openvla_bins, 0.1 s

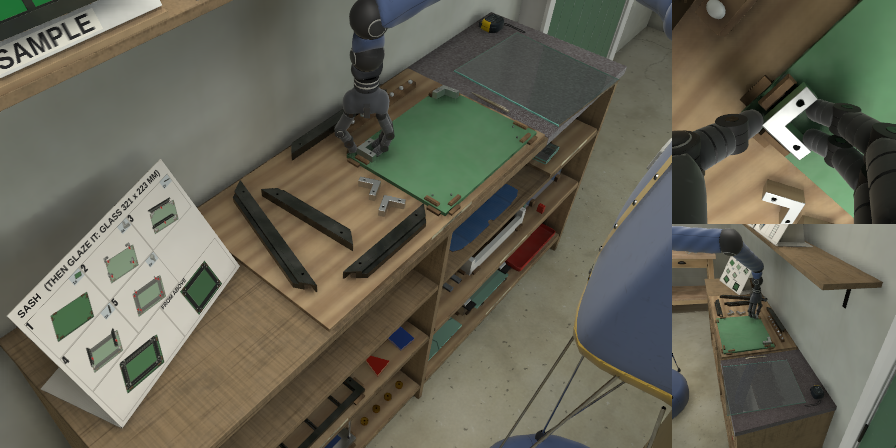R 73 -200 1666, 1 70 72, 100 -2 1, 38, tips 0 -31 177, 15 29 178, -15 30 178. Base. Camera 1124, 0 -69 -73

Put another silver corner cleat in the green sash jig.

128 128 128 128 128 128 71 128 127 128 128 129 128 128 129 128 128 128 128
